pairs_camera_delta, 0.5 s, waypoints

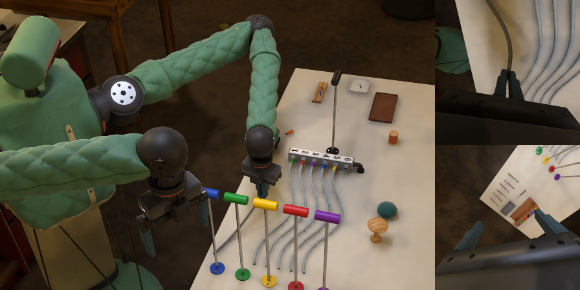R -77 172 1163, 8 77 64, 82 -42 40, 110. L 139 149 1865, 9 76 64, 84 29 -45, 7. Camera 2196, -8 -77 -64

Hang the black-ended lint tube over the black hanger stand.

R: position x=+0 y=+0 z=+0 | L: position x=+12 y=-163 z=-100 rotation rx=-1.9 ry=-17.9 rz=-14.9 grip=-7
